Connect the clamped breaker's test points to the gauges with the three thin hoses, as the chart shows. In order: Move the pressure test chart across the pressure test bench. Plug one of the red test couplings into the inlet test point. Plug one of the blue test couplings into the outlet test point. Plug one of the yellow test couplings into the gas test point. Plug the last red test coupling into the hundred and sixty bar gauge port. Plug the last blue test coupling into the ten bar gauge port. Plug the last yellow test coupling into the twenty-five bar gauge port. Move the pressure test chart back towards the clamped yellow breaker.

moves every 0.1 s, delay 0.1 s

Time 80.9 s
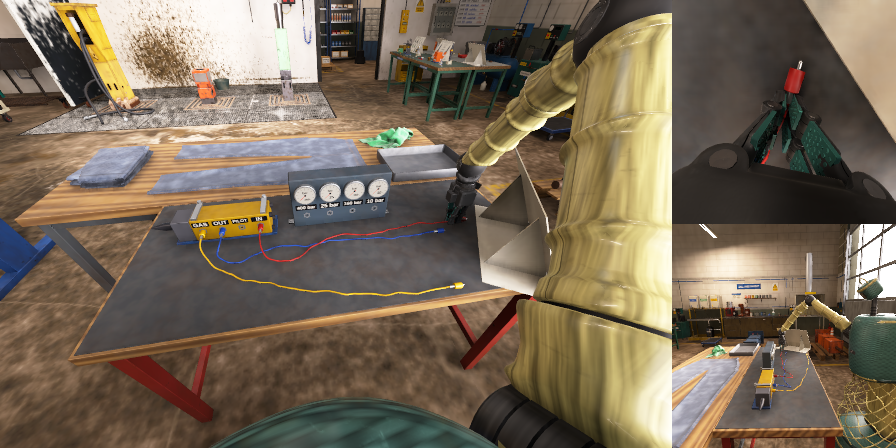C541 R615650427507600501518500402007e597504345 E480541

R488469495501497499500
R479469492500494499500e491477485
R469480489500488499500e491481487
R464492487500483499500e489485491
R461498487500482499500e488488494
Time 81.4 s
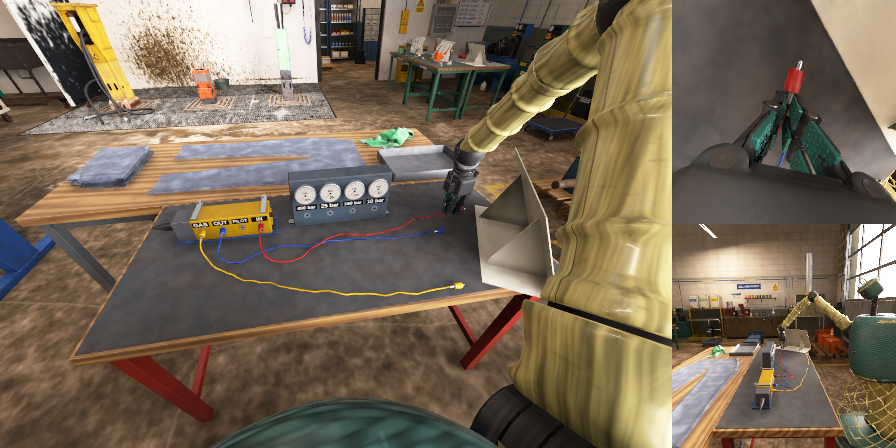C541 R609638425507600503524501403007e593494338 E480541

R460498487500482499500e489489494
R461498486500481499500
R460499486500481500500
R461500487500482500500
R461499487501482499500
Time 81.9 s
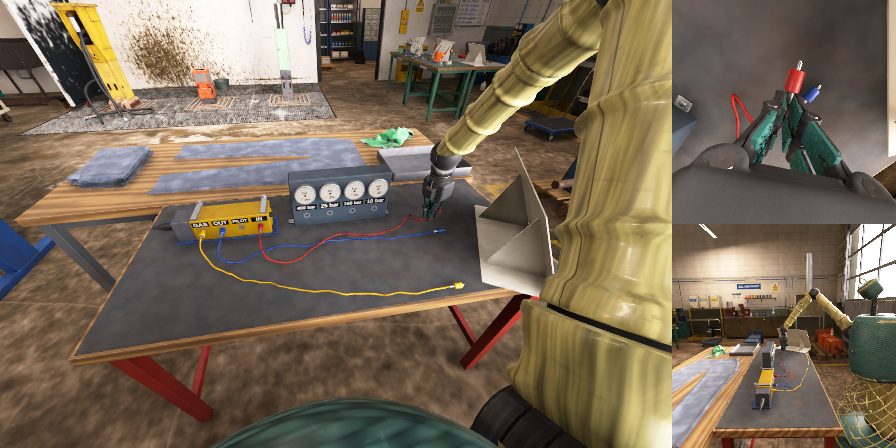C541 R585637417508600506560500420007e586487335 E480541

R460499487501481499500e489492496
R460499486500481500500
R461499486500482500500
R461500486501482500500
R461499487501481500500
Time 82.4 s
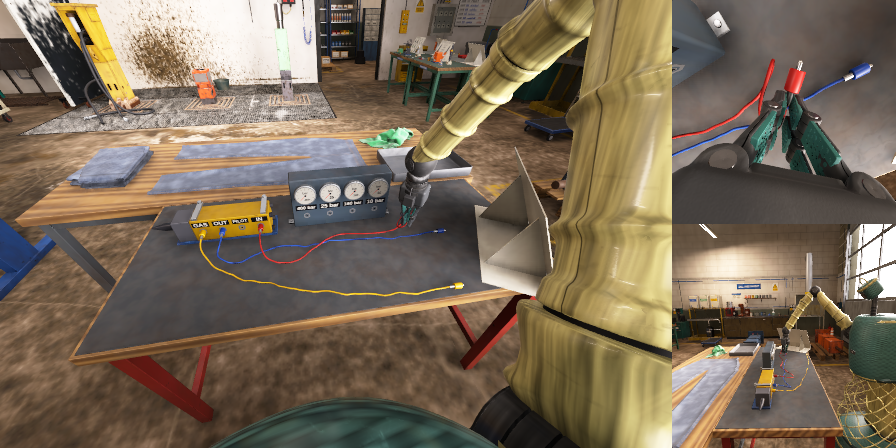C541 R566636411507599509582500443007e578483333 E480541

R461499486501481500500e491496498
R461499486501482500500e490497498
R461500487501482500500e489497499
R460500487501481500500e490499500
R461501490501481500500
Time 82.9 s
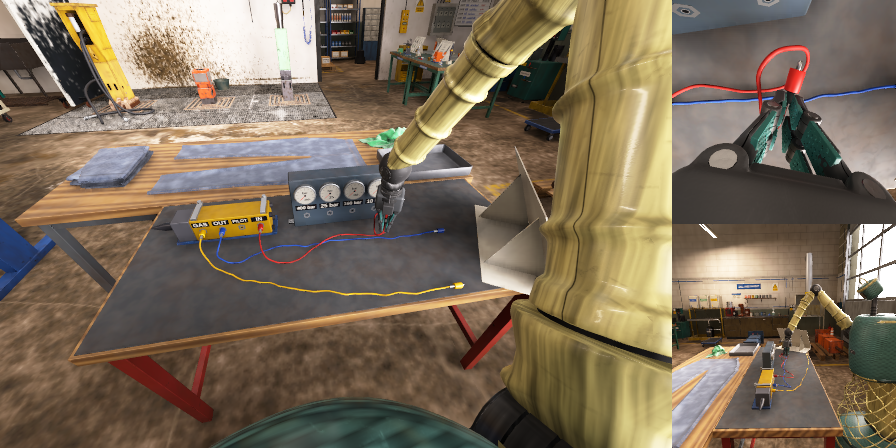C541 R542636402503599514598500478007e570480332 E480541

R466506502500482500500
R472511514500483500500
R483513520501486501500
R492510519501489501500
R497504511501494501500
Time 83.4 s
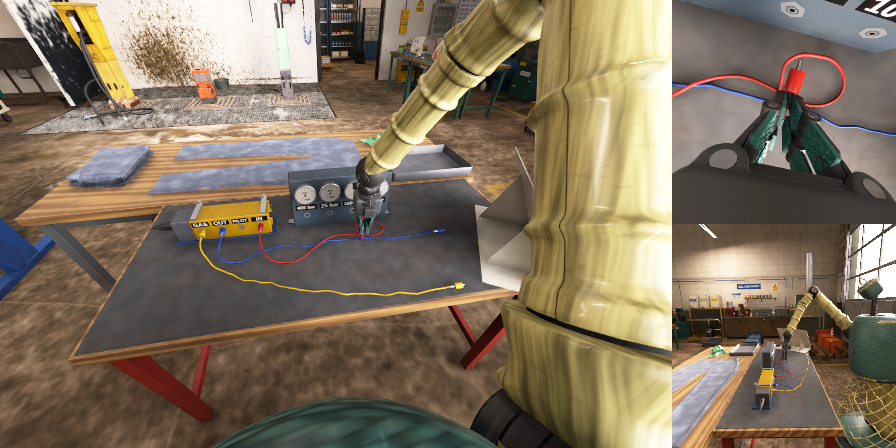C541 R526640405499599515599500511007e567485338 E480541

hold
hold
hold
R496499504
R492499508
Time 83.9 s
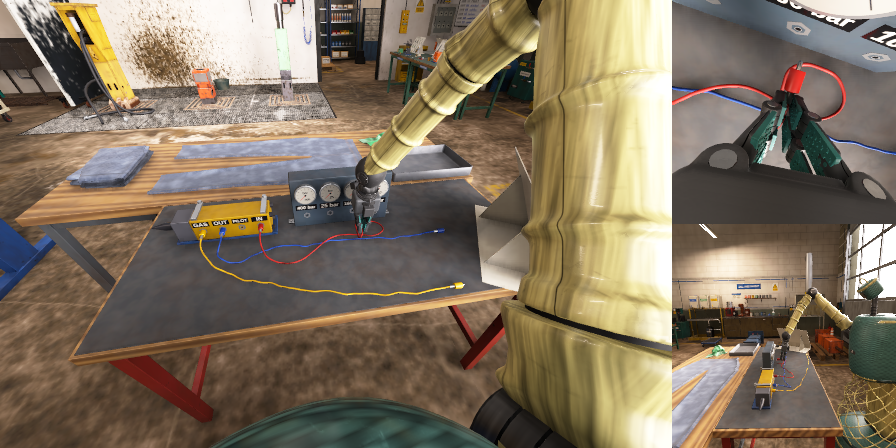C541 R525641408497599516599500516007e569488341 E480541

R490499509
R491499508
R495499508
R498500508
R498501508e505506505
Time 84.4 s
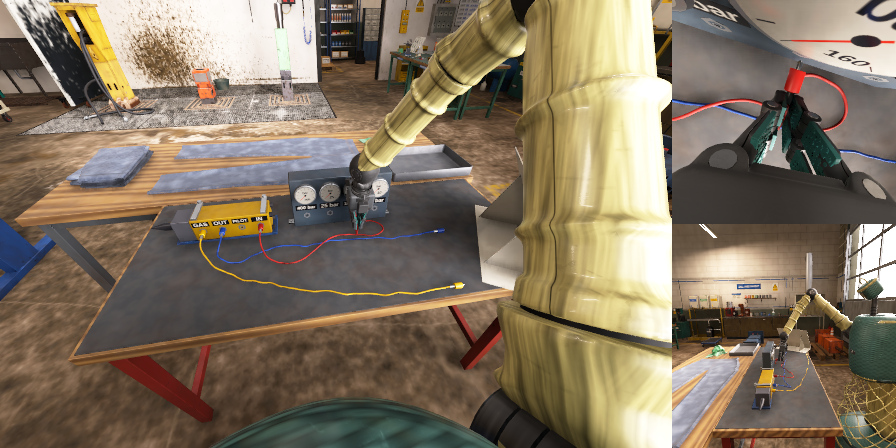C541 R521641413497599516599500516007e567490343 E480541

R498500508e505506505
R499499506e502503503
hold
hold
hold
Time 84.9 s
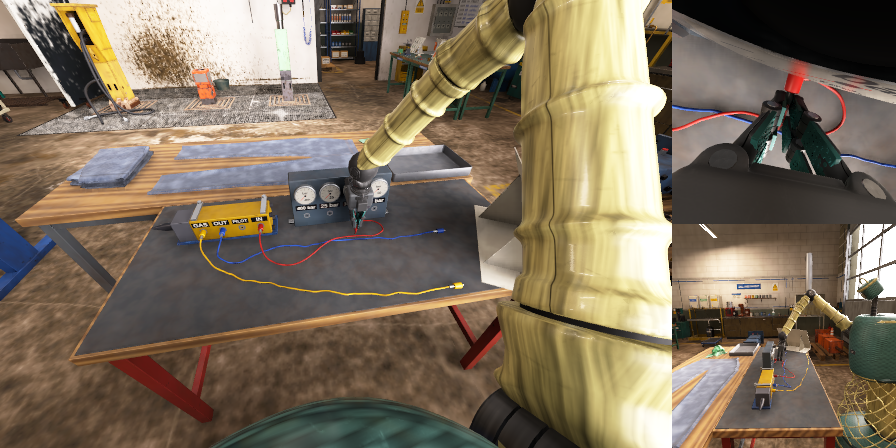C541 R521641415497599515599500516007e569492345 E480541

hold
R499497505
R498495507
R498495510
R497495512
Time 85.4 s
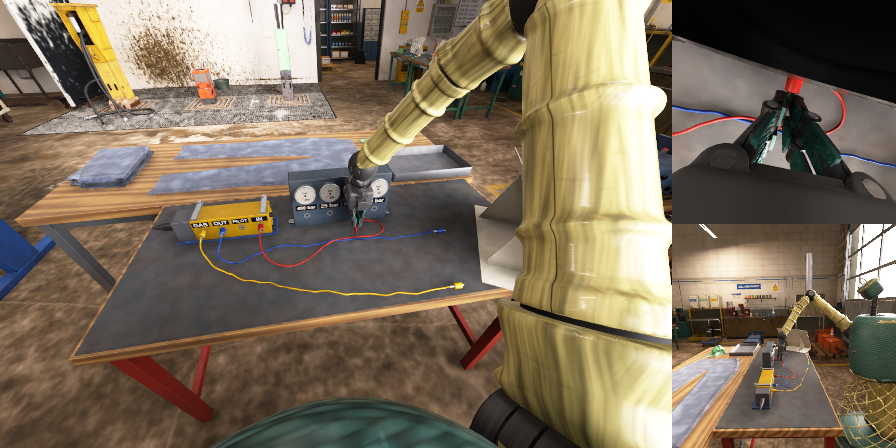C541 R521641416498599513599500516008e569492345 E480541

R497497512
R498498508
hold
hold
R499499505
R499499502
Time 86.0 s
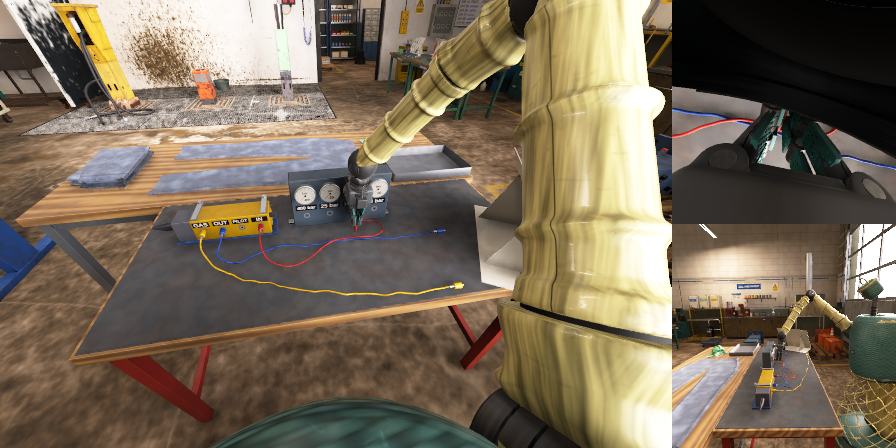C541 R520640417498599514599500516007e570493346 E480541

R499498499
R499498497
R500498497
hold
hold
R499498498500500500519
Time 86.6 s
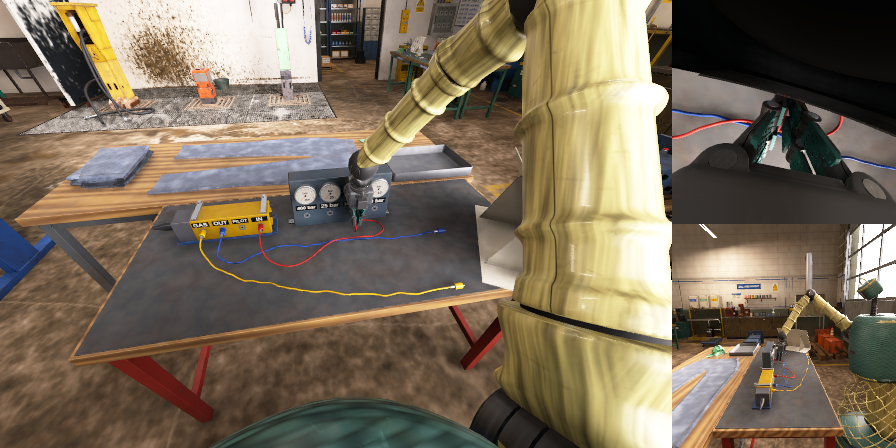C541 R521640416497599515599500516007e569491344 E480541

R499496499
R501488496
R505480492
R512479490500504500500
R518482492500509500500
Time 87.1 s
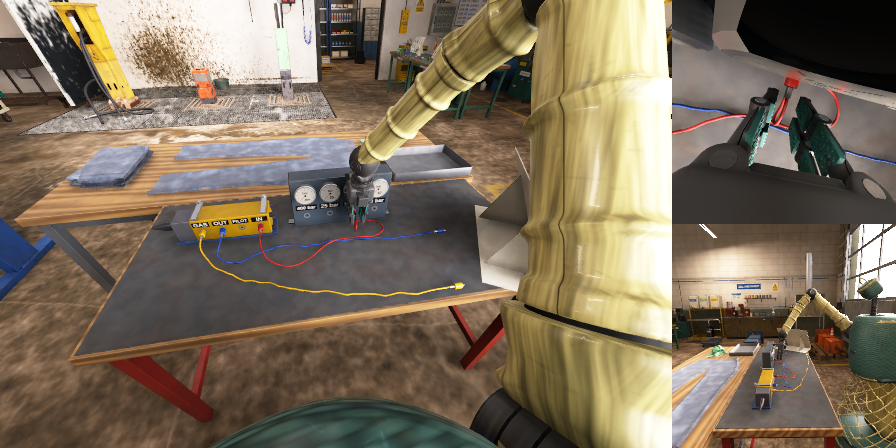C541 R521636415497599515599500516027e571488341 E480541

R522489496499514500500e507490488
R525495498498517500504e504494492
R527498500498518500500e500495494
R526499500499518499505e499495495
R526499500499518499500e499496496
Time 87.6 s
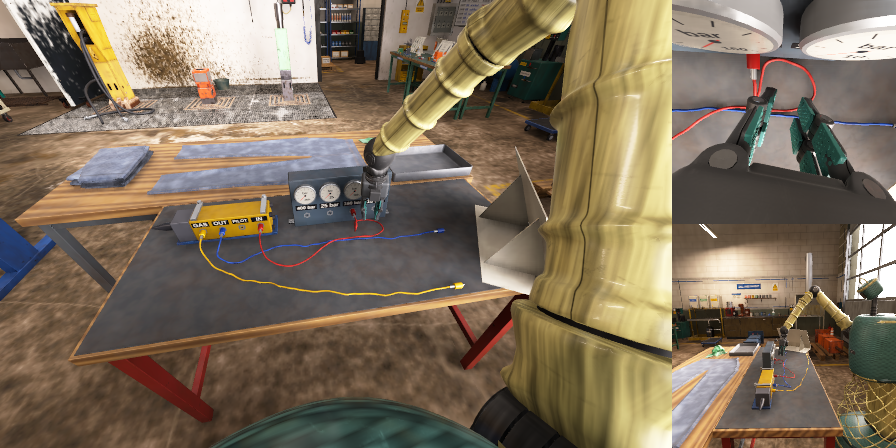C541 R534630413501599514599501490031e573483335 E480541

R526499500499518500500
R527499500499518500500
R527499499499518500503
R526499499499518500500
R526499500499518500500
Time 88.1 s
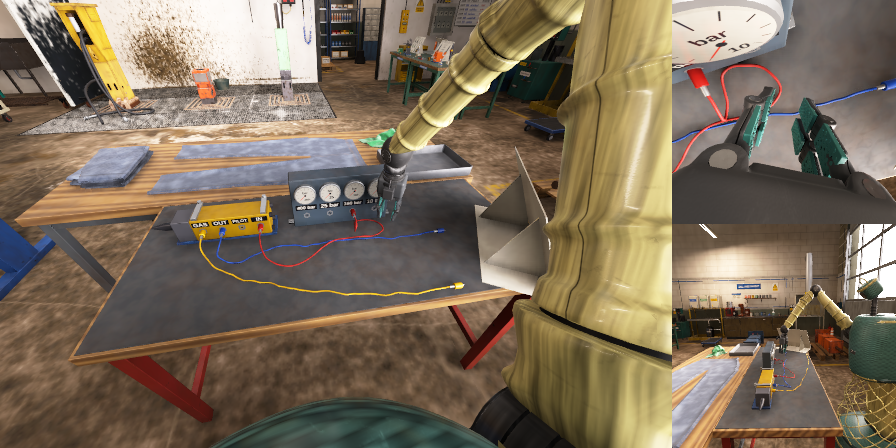C541 R549630412505599511590500456036e574481332 E480541

R526499500499518500500
R526499500499518500504
R526499500499518501500e506501499
R526500500499518501500e508501499
R527503499499518500500e505502501
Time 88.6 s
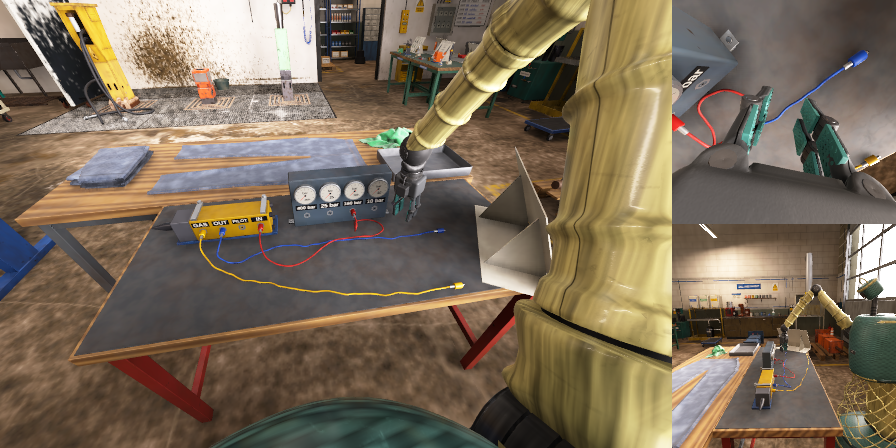C541 R563629412507600507569500428040e575480331 E480541

R526505499499517500503e503502502
R525506499500518501500e502504504
R525507499500518501500e502505505
R524510499500518500500e503507507
R523512499499518500503e503508508
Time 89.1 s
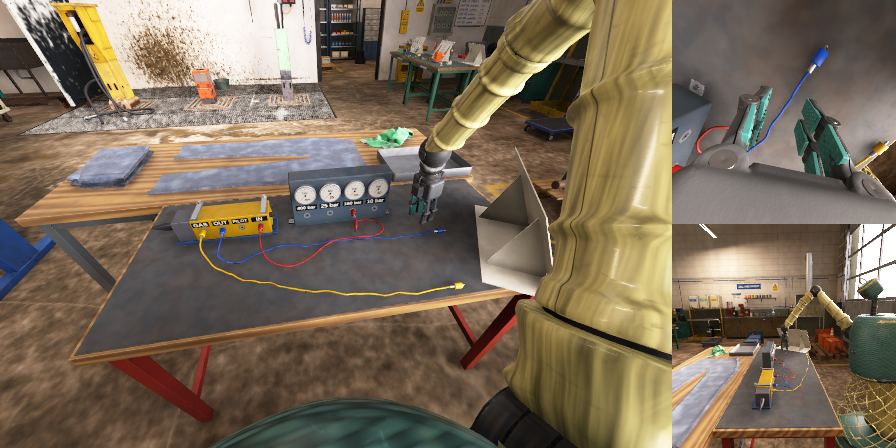C541 R578632412507600503541500409043e578482333 E480541

R520512499499516501500e502508508
R516510499500513501500e501506506
R509505499501507500500e500503503
hold
R499499500
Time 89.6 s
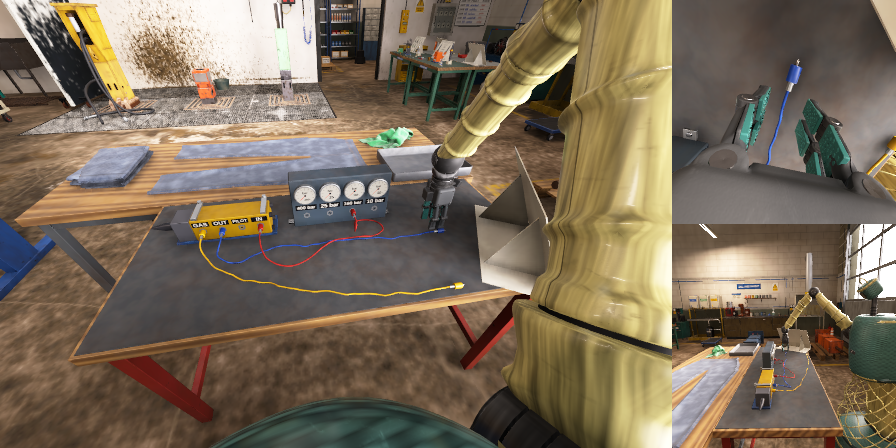C541 R587638411507600501516500401046e579486336 E480541

hold
hold
hold
R499499499
hold
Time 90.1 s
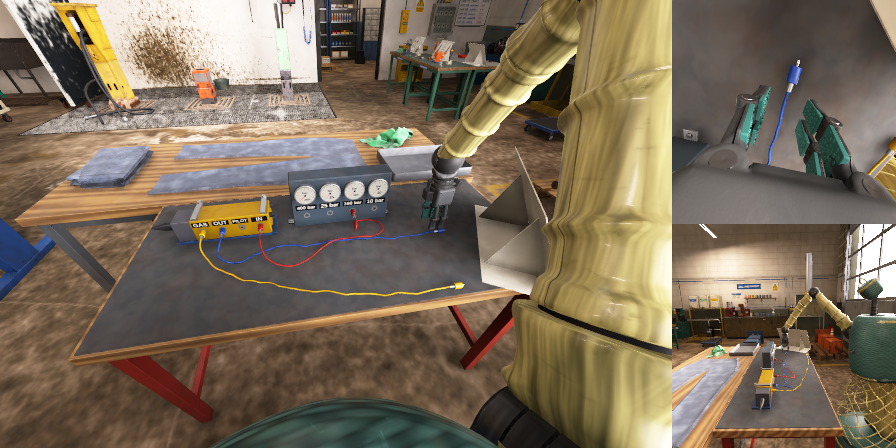C541 R587638412507600501516500401046e579486336 E480541

hold
hold
R501507499500501500486
R502516499500501500476
R503522499
R503522499
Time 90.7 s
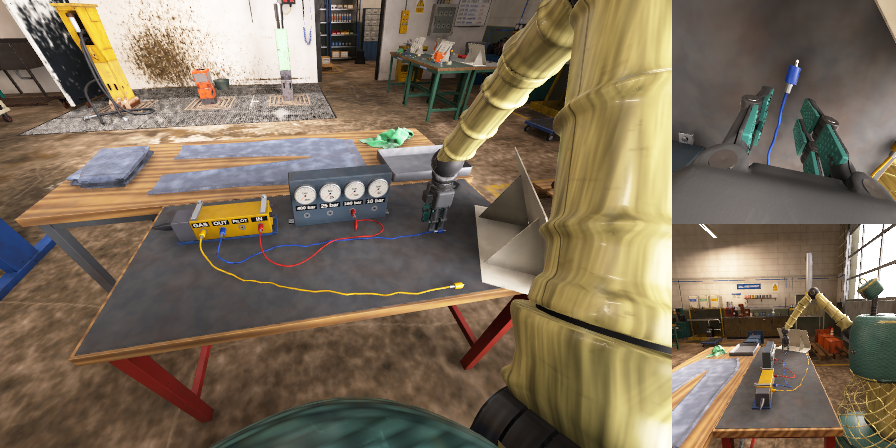C541 R588641411507600501515500401029e579487338 E480541

R502517499
R500512500
R499508500
R500506500
R500503499
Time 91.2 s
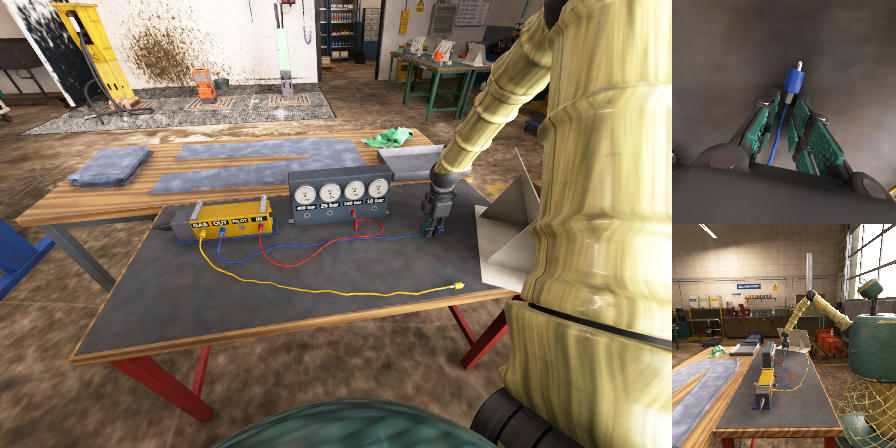C541 R589650411507600501515500401022e579493343 E480541

hold
hold
R500501499500500500478
R500499499
hold
